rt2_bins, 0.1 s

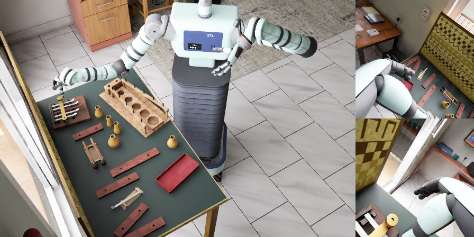R 243 -749 142, 8 -23 -97, -75 -66 9, 81, tips 13 -8 104, 18 87 105, 3 88 105. L 424 61 585, -16 -86 -49, -91 -7 40, 81, tips 13 10 103, 18 -89 104, 3 -89 105. Base. Camera 1478 48 1535, -62 -8 -78, -11 99 -1

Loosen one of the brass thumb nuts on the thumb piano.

0 127 126 122 136 130 123 70 128 133 128 128 124 128 128 127 128 128 128 128 128 128 128 0 128 128 128 128 128 128 128 128 128 128 128 128
